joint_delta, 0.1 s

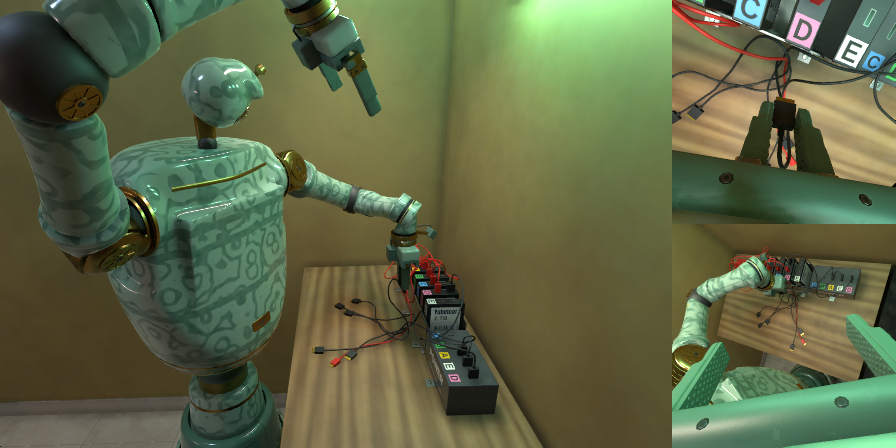R joints 145 25 -87 86 -65 89 -5, 367 21 691, 11 62 -78, 80 -52 -29, 110. L joints 21 63 -23 125 108 -125 -57, 358 352 189, 2 3 -100, 61 -79 -1, 21. Torso joints 364. Base. Camera 645 -542 700, -46 82 -34, 88 48 -2

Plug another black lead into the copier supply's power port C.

L551467463469542460435479 B500500500
